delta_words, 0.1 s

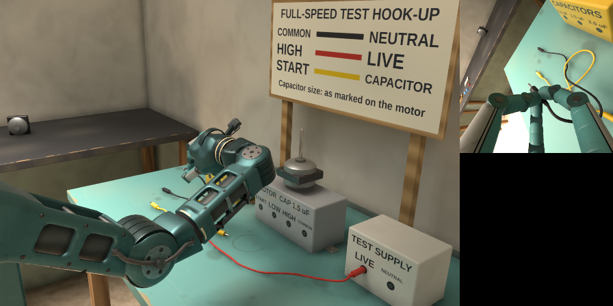R -90 349 921, -48 57 67, 40 82 -42, 0, tips 0 -1 146, 11 6 152, -11 6 152. Base. Camera 1341, 0 32 95, 100 0 0

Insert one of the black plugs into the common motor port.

R right 40 up 3 near 5 tipaway 7 cw 13 tipleft 2 close 1t500502499i480489487m520488486 B500500500
